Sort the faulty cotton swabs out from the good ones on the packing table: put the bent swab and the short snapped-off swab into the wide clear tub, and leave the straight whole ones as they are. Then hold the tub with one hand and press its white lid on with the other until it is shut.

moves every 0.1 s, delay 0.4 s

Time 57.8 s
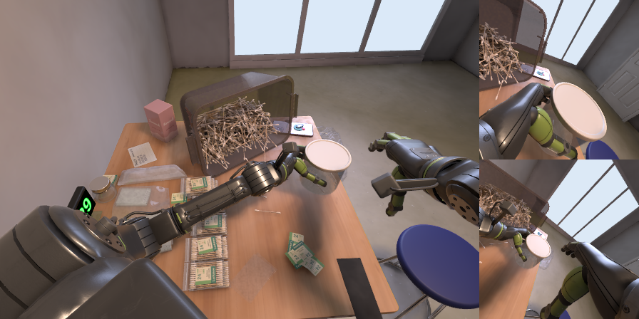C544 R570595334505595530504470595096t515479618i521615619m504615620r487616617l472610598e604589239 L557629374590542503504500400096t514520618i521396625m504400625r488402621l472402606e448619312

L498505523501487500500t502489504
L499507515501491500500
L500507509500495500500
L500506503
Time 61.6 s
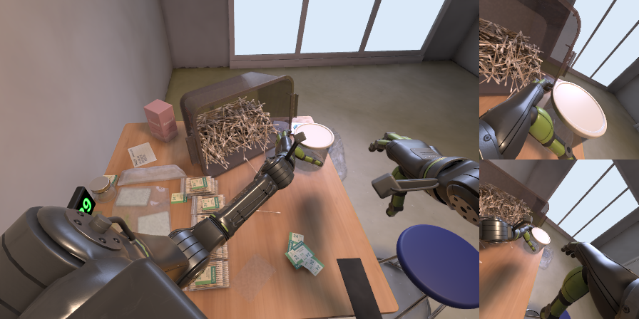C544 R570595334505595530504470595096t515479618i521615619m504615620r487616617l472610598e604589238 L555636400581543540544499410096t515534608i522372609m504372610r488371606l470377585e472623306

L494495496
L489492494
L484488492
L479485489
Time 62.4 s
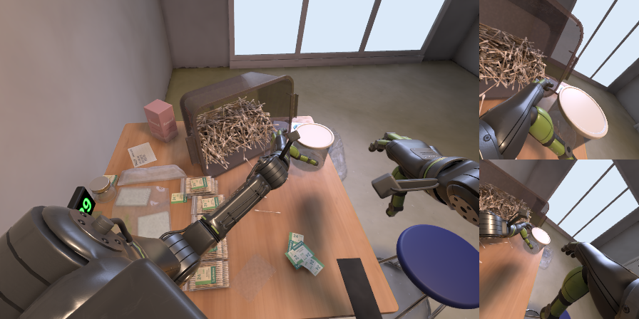C544 R570595334505595530504470595096t515479618i521615619m504615620r487616617l472610598e604589238 L549632397581543540544499410096t516534608i522372609m504372610r488371606l470377585e468624305

L483487490
L488491493
L492494496
L496496497
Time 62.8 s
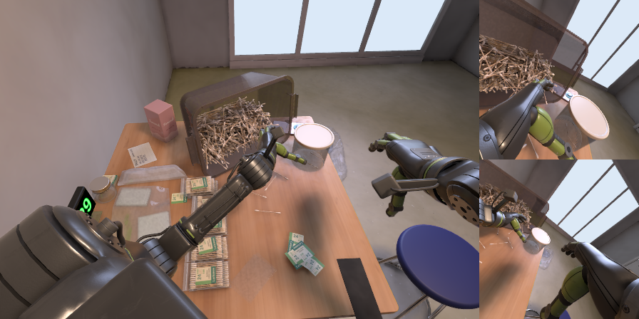C544 R570595334505595530504470595096t515479618i521615619m504615620r487616617l472610598e604589238 L540626393581543540545499410096t516534608i522372609m504372610r488371606l470377585e456625302

hold
L500498499501500501500
hold
L500499500500500500500
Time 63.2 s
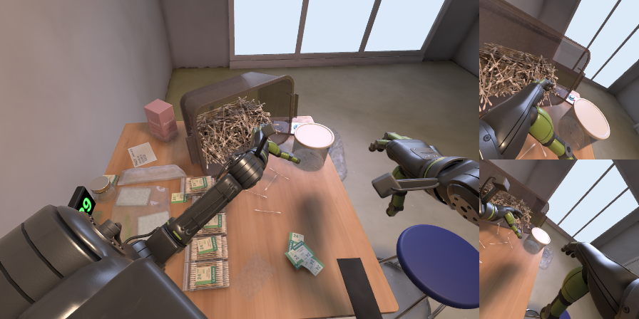C544 R570595334505595530504470595096t515479618i521615619m504615620r487616617l472610598e605589239 L534622390581543540544499410096t516534608i522372609m504372610r488371606l470377585e450625301

hold
hold
hold
hold
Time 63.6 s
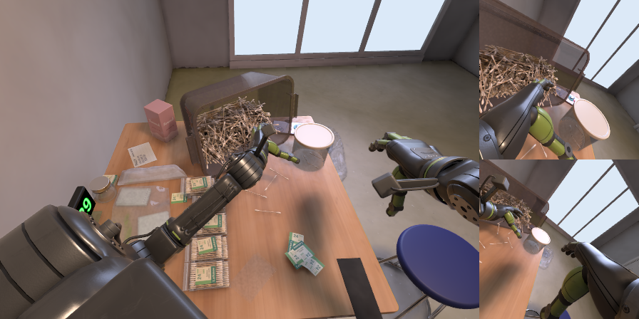C544 R570595334505595530504470595096t515479618i521615619m504615620r487616617l472610598e604589238 L534622390581543540544500410096t516534608i522372609m504372610r488371606l470377585e450625301

hold
hold
hold
hold
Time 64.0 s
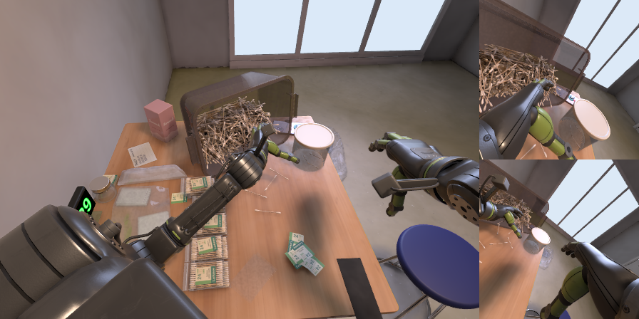C544 R570595334505595530504470595096t515479618i521615619m504615620r487616617l472610598e604589239 L534622390581543540544500410096t516534608i522372609m504372610r488371606l470377585e450625301

hold
hold
hold
hold
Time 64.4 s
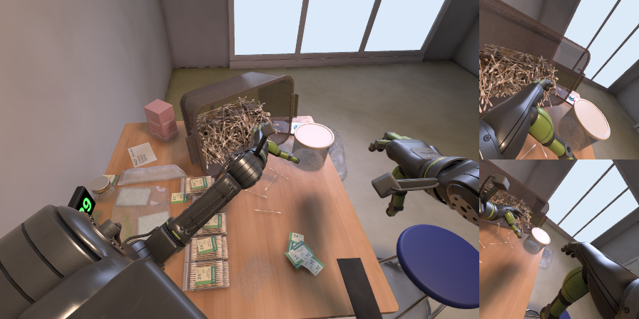C544 R570595334505595530504470595096t515479618i521615619m504615620r487616617l472610598e604589239 L533622390581543540544500410096t516534608i522372609m504372610r488371606l470377585e450625301

hold
hold
hold
hold
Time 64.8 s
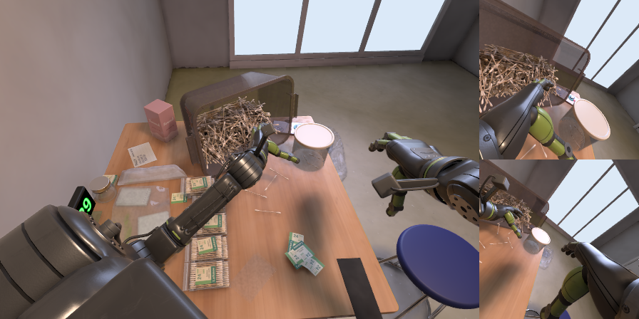C544 R570595334505595530504470595096t515479618i521615619m504615620r487616617l472610598e604589238 L533622390581543540544500410096t516534608i522372609m504372610r488371606l470377585e450625301

hold
hold
hold
hold
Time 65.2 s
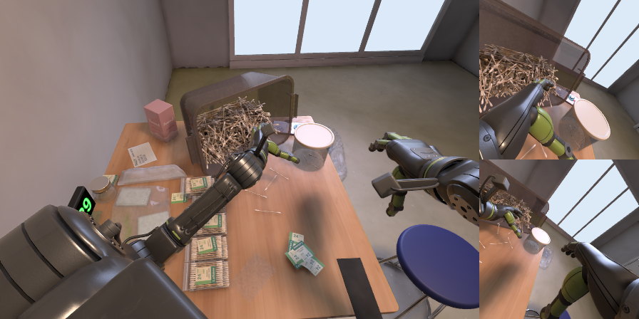C544 R570595334505595530504470595096t515479618i521615619m504615620r487616617l472610598e604589238 L533622390581543540544500410096t516534608i522372609m504372610r488371606l470377585e450625301

hold
hold
hold
hold
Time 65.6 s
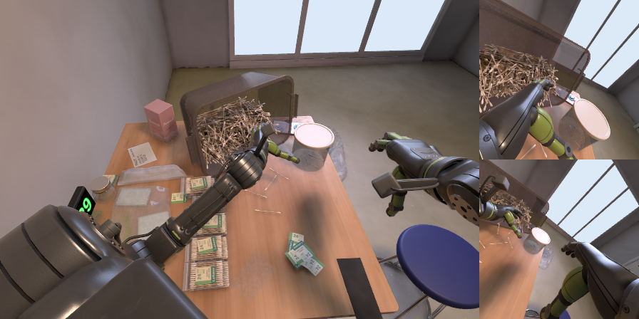C544 R570595334505595530504470595096t515479618i521615619m504615620r487616617l472610598e604589238 L534622390581543540544500410096t516534608i522372609m504372610r488371606l470377585e450625301

hold
hold
hold
hold
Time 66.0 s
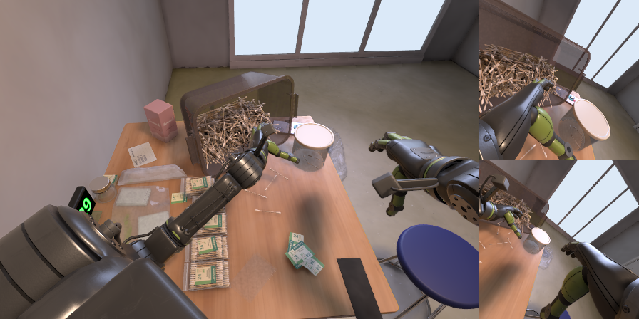C544 R570595334505595530504470595096t515479618i521615619m504615620r487616617l472610598e604589238 L534622390581543540544500410096t516534608i522372609m504372610r488371606l470377585e450625301

hold
hold
hold
hold
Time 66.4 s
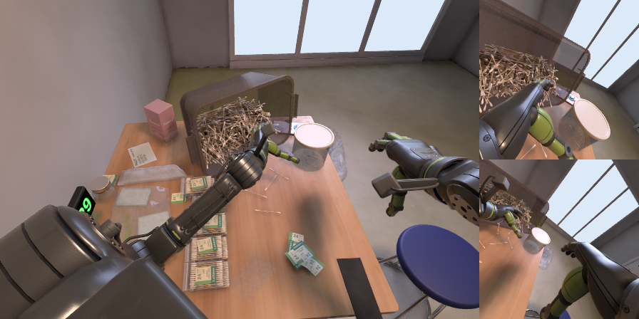C544 R570595334505595530504470595096t515479618i521615619m504615620r487616617l472610598e604589238 L534622390581543540544500410096t516534608i522372609m504372610r488371606l470377585e450625301

hold
hold
hold
hold
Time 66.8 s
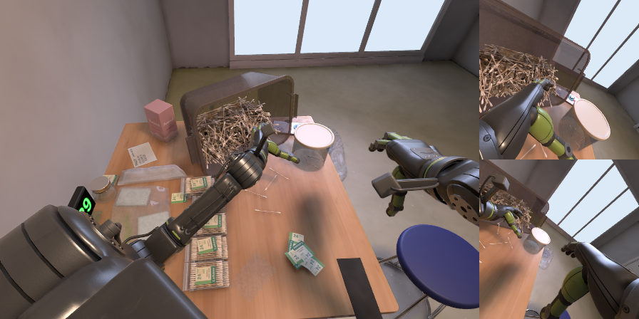C544 R570595334505595530504470595096t515479618i521615619m504615620r487616617l472610598e604589238 L534622390581543540544500410096t516534608i522372609m504372610r488371606l470377585e450625301

hold
hold
hold
hold
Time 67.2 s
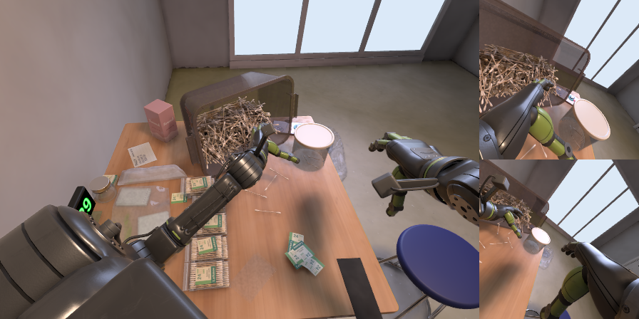C544 R570595334505595530504470595096t515479618i521615619m504615620r487616617l472610598e604589238 L534622390581543540544500410096t516534608i522372609m504372610r488371606l470377585e450625301

hold
hold
hold
hold
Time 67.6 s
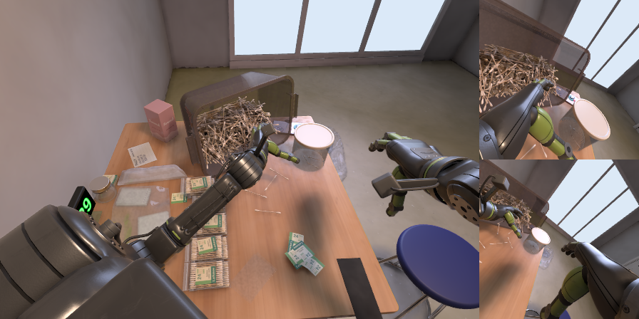C544 R570595334505595530504470595096t515479618i521615619m504615620r487616617l472610598e604589238 L534622390581543540544500410096t516534608i522372609m504372610r488371606l470377585e450625301

hold
hold
hold
hold
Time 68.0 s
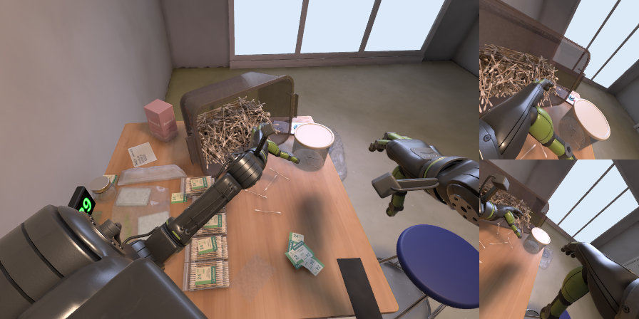C544 R570595334505595530504470595096t515479618i521615619m504615620r487616617l472610598e604589238 L534622390581543540544500410096t516534608i522372609m504372610r488371606l470377585e450625301

done
